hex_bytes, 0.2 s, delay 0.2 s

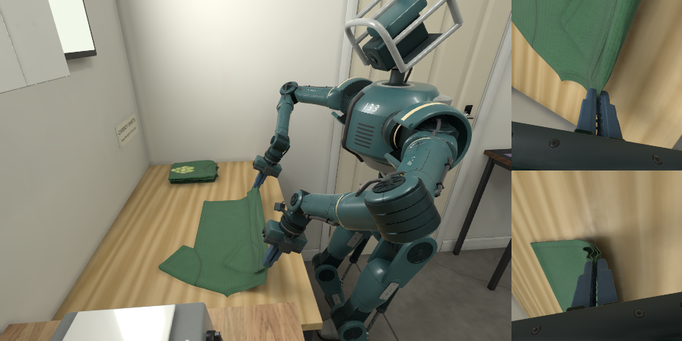R -4 574 1029, -45 89 -3, 89 45 7, 4. L 27 576 591, -45 89 -3, 89 45 9, 4. Base. Camera 1458, -1 44 90, 100 2 0

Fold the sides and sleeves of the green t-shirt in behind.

80290183D7E87FE802FFF7F19058497E57FA803FEA800800800
